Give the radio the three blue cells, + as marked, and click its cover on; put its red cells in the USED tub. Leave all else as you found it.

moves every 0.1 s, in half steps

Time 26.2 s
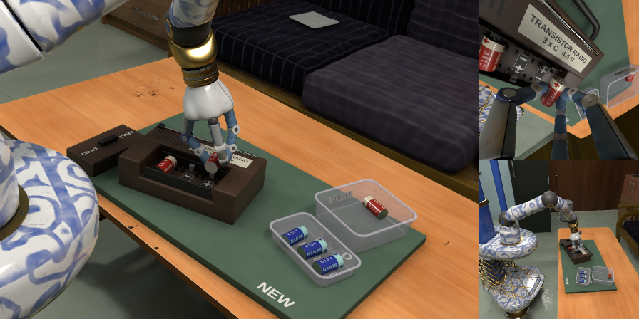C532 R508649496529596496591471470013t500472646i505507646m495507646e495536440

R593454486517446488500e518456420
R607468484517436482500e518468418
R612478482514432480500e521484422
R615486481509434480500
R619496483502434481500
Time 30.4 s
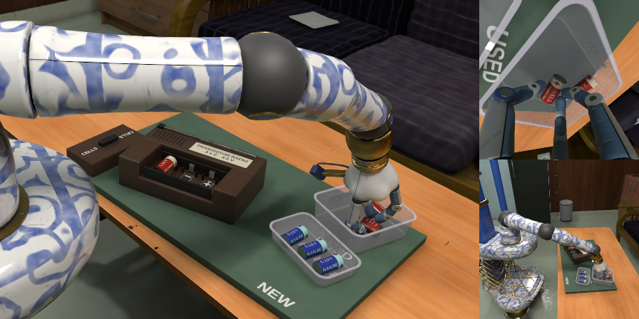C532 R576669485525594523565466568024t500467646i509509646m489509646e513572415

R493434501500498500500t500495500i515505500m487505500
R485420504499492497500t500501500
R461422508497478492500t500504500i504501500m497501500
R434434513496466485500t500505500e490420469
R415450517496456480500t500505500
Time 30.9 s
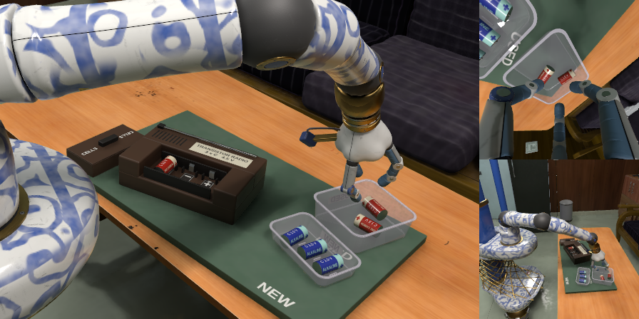C532 R568650487529592526551463577044t500465646i524514646m477514646e512554409

R402464520493450477500t500505500
R392474523491446476500t500504500
R388482523489444477500t500504500e471436515
R385488524484442482500e474454517
R386492526482440487500
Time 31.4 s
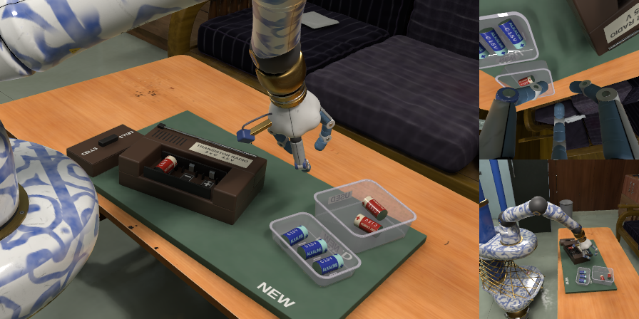C532 R539642493533588534498465594039t500472646i524514646m476514646e505534411

R389496525479440492500
R389500525478440501500
R391504526476438509500e500506520
R391508526476436518500e516534512
R392514527479434526500e528560511
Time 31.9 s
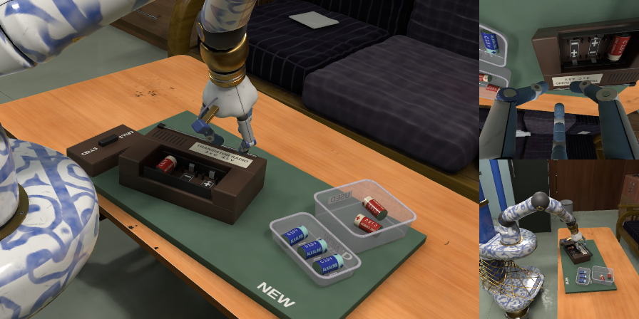C532 R508643500512595529445482581039t500472646i524514646m476514646e502533418

R394518528481434531500e533578513
R400524526487436533500e531590523
R408528523492442532500e523592531
R432530517496458522500e514576526
R459530512500474515500
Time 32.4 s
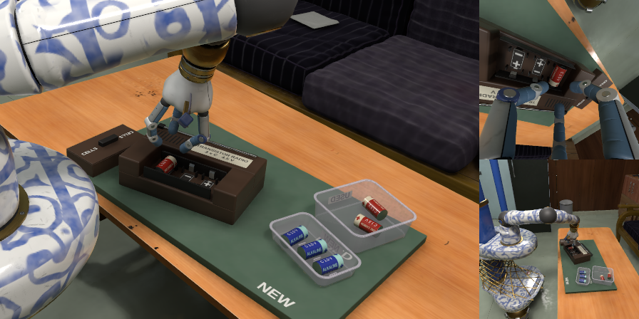C532 R483648506476596516416472547039t500472646i524514646m476514646e509554424

R480520504500488509500
hold
R500500500
hold
R502502501
R501514503500502500500
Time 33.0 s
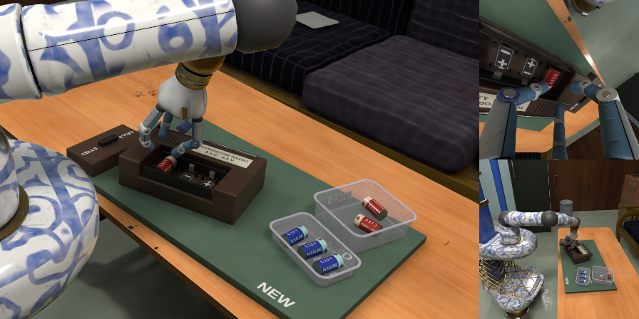C532 R479652507470595513414467540039t500472646i524514646m476514646e509558425

R501528503
R500534500500502500500
R500534500
R500528500
R500520500
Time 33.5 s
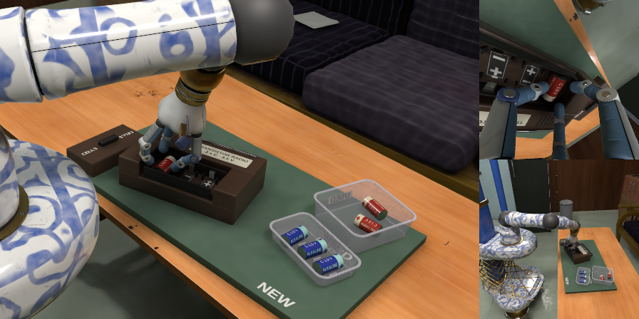C532 R479660507470594514415467541039t500472646i524514646m476514646e509563427

R500510500
R500504500
Rm498499501
hold
Rt500499500i498499500m500498501
R499500502i496498500m503497500
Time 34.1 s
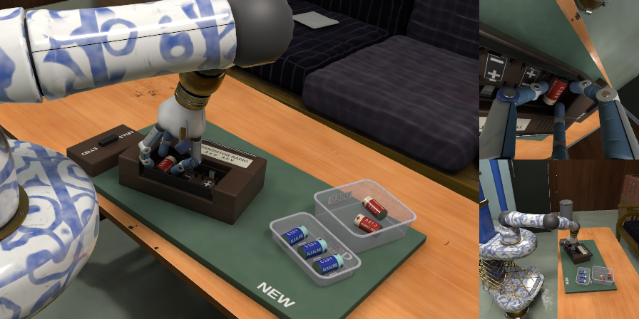C532 R479662507470594514415467541038t500472646i523514646m478513647e509563428

Rm504497500
Ri496498500m504497500
R498500499i496497500m504498500
Ri496497500m504497500
R500502500i496497500m504497500
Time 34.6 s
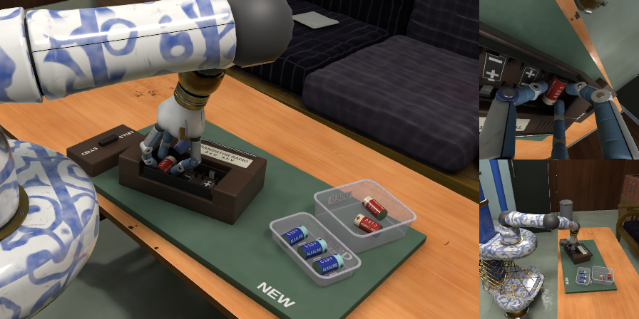C532 R479662507470595514415467541029t500471646i517510647m483510647e509563428

Ri496498500m504497500
Ri499500500m505497500
Ri501500500m505496499
R500502500m506496499
Rm506495499
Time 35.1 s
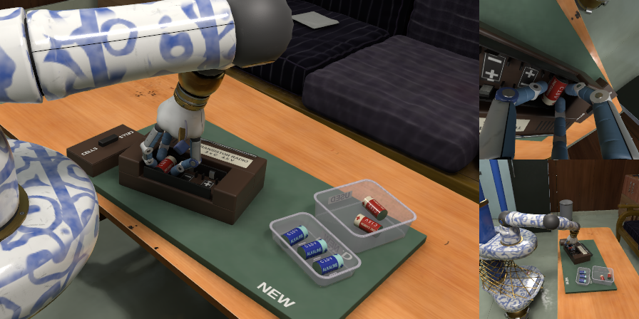C532 R479662507470594514415467541026t500471646i516510647m488509648e509564428

R500502500499500497500
R500502500497500496500m506494499
R500502500497500496500m506494499
R500502500497500496500i499499499m505494498
R498502499497500496500t500510497i487492494m513489490
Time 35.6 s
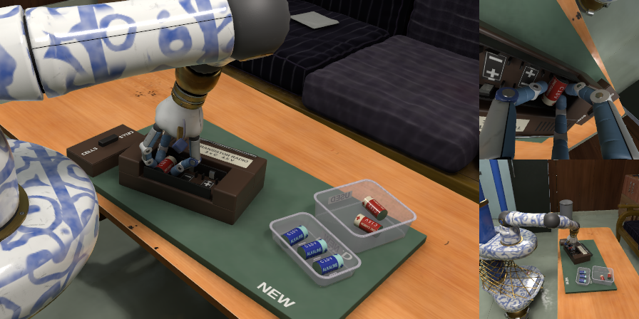C532 R479662508473596512414471541023t500471646i516510646m492509649e508562430

R501502498499500497500t500519492i477486485m523482480
Rt500526488i472483479m528479473
Rt500526488i479485484m523480478
R500500500i478485482m522480479
R500498500t500526487
R500490500
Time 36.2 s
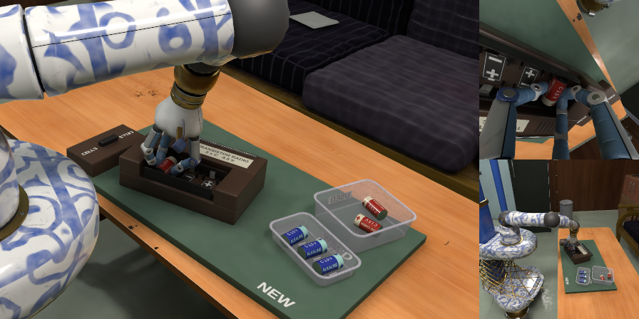C532 R479663507474596512414472542014t500472646i508507643m498507645e508562430

R500478500m521480480
R503458499500502500500
R508442497499510497500e500462482
R528432491500532491500m520479480
R550434483500556487500
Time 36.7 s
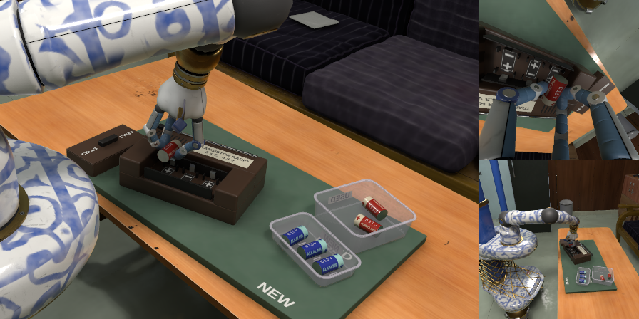C532 R482651506479597514418474551014t500472646i508507643m498507645e508552426

R565448479503572484500
R571464480508580484500m519479481e471416478
R572476478511582485500e467424485
R573482477516582490500
R575486477519582493500
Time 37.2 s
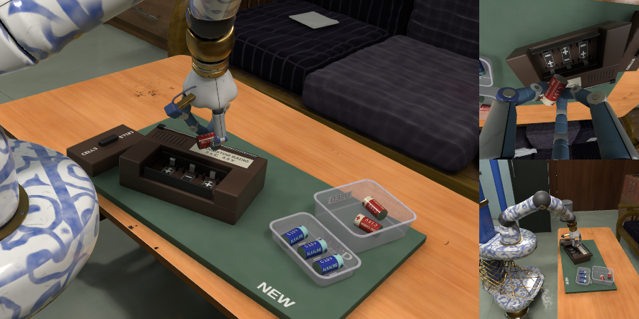C532 R502642501508596527470476593014t500472646i508507643m498507645e499529421

R575488477521582497500m518478482e466454506
R576492478522582501500e479472503
R578494479521582508500e491490500
R578498479519584511500e503502495
R581500478517584515500
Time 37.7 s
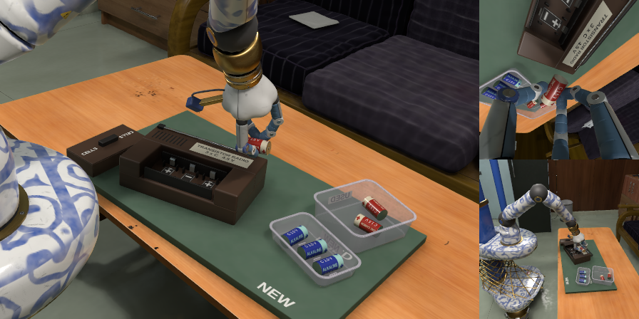C532 R524640495528591530543460581014t500472646i508507643m497506645e495523421

R583502479514582518500
R583504479511582518500
R583506479506582520500m517478483e527542499
R580510480501582521500e530552507
R579514482498582519500
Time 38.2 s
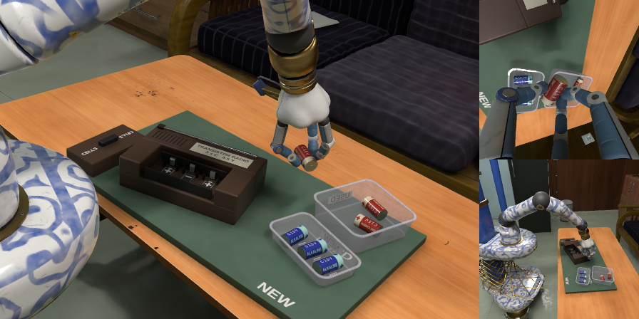C532 R544641489529594516590468528014t500472646i508507643m497506645e502533420

R578518484497582516500t500525488m525481476
R578526484494582513500
R574532484494576508500
R554538488494556504500
R532538493496534500500
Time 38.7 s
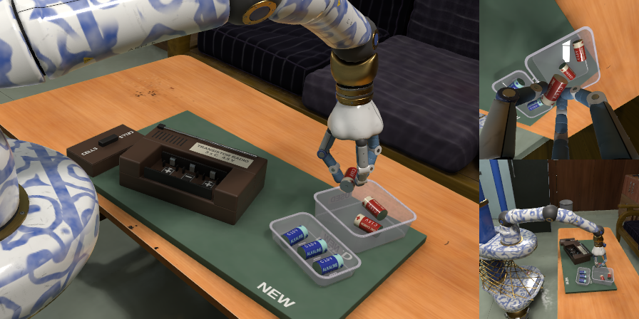C532 R565650483518598492587481456014t500472646i508506643m498507645e506554432

R514524498
R504508500499502497500
R500500500
hold
R502498501501496498500
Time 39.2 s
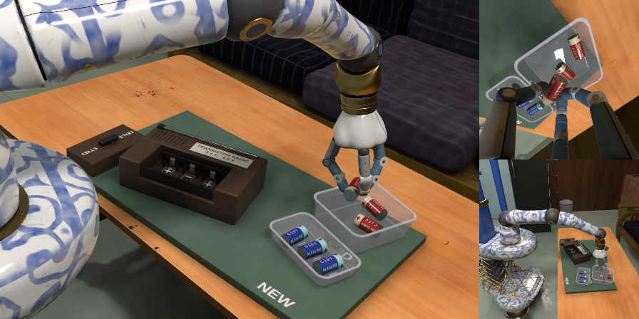C532 R567653483518598490584479451014t500472646i508506643m498507645e506558435

R507494508503474495500e507492486
R514490518504450491500
R519486525505430485500
R522486528503420479500
R521490530500416476500
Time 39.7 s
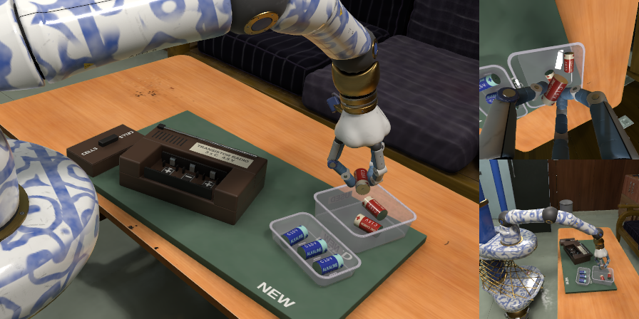C532 R571651488529596502595472488014t500472646i508506643m498507645e507554429

R521494530499420473500m523480477e509492471
R519506525498436475500e508504477
R514516518497452479500e506510492
R507512510497474488500
R502502501500492496500
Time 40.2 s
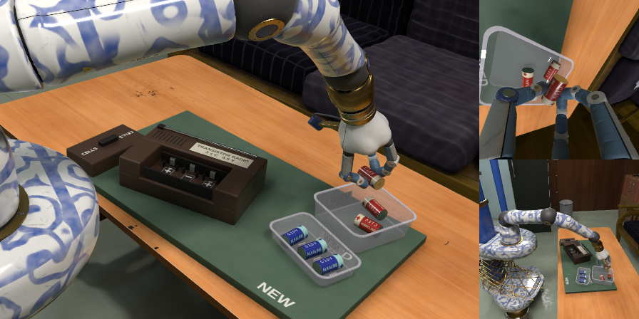C532 R576652495542588522577453544014t500472646i508506643m498507645e509554425

hold
hold
R500516500
R499532502500502500500
R499540502
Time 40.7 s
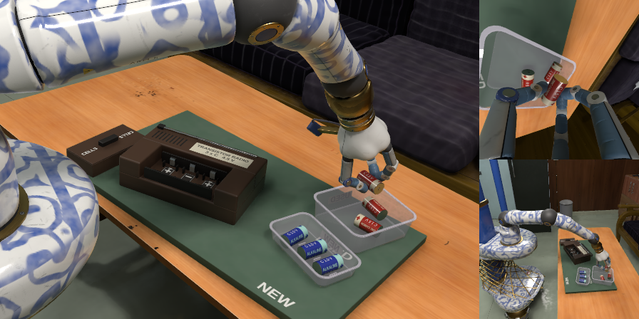C532 R576656495542588522577453543014t500472646i508506643m498507645e509556426

R499540502
R500540500
R500540500
R500536500
R500532500
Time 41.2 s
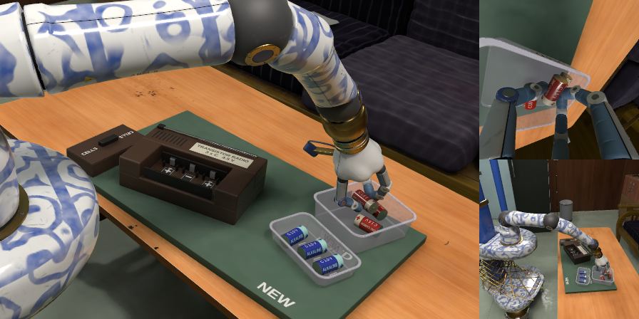C532 R576667495542588522577453543014t500472646i508506643m498507645e509564429

R498526499
R500518500
R500508500
R500504500
hold
hold
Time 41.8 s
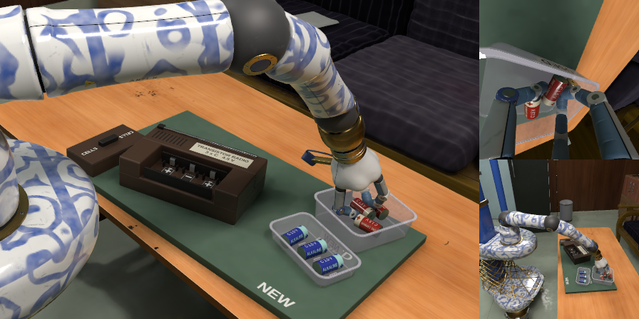C532 R576671495542588522577452543014t500472646i508506643m498506645e509567430

R498502499499502502500t500514495i488492492m512489490
R498500499t500499500i499500500m501500500
Ri501500500m499500500
Rt500499500i501500500m499500500
R498502499t500498500i501500500m498500500
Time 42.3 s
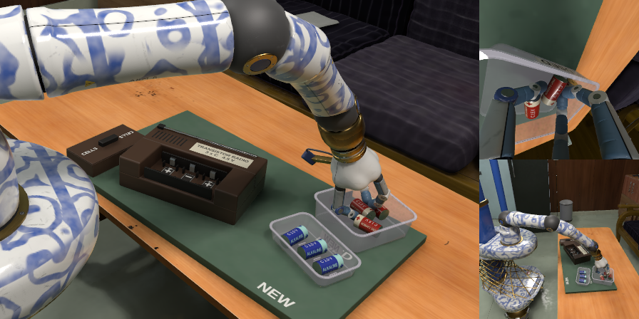C532 R576670495542588521577453543018t500470646i510508644m497508645e509567430

R498496499t500497500i501501500m498501500
R499476497t500496500i501501499m497501499e503484488
R499452497500498500500i502501500
R497428496498496499500t500500501i507503501m492502500
R493414492494488499500t500502501i509504503m487504502
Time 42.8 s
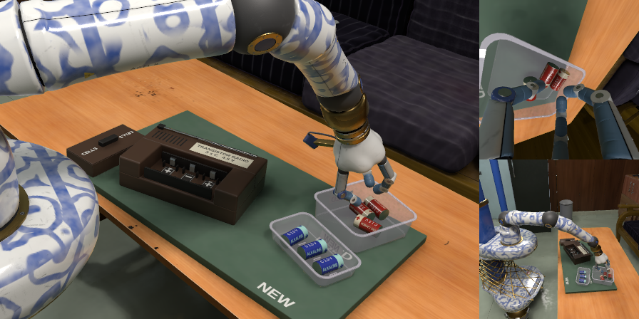C532 R575658494542588522576453545027t500467647i515510644m491509645e509559427

R476414476484466497500t500503500i508504502m486504502
R461428460473444496500t500504500i506502502m490503502
R450450450469430496500t500504500m494502501e500446434
R447474444466422497500t500504500m497501500e504466431
R447490442466416502500t500503500e505482434
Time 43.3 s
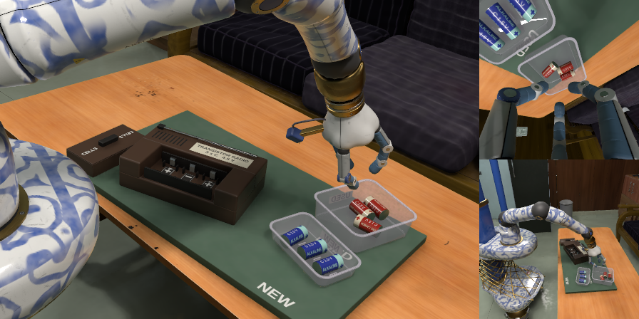C532 R564644482533592521533468589036t500473647i522512646m478513647e508542412

R448500445466414506500m499500500e509502438
R448510445469414514500e514522438
R449520448475418519500e516536446
R452540451481422522500e519552456
R459558456486430520500
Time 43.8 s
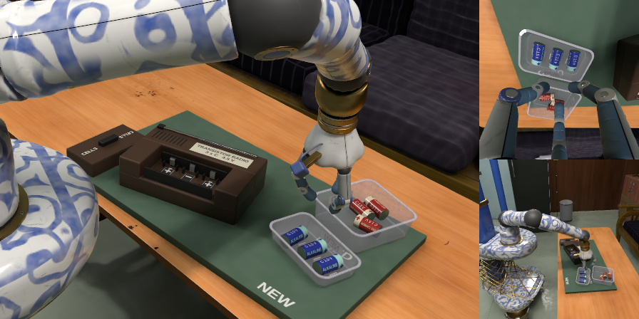C532 R549650468506599514462489592035t500474647i522512647m477513647e511548397

R473564472491454514500
R488554488497478507500
R497532496
hold
hold
hold
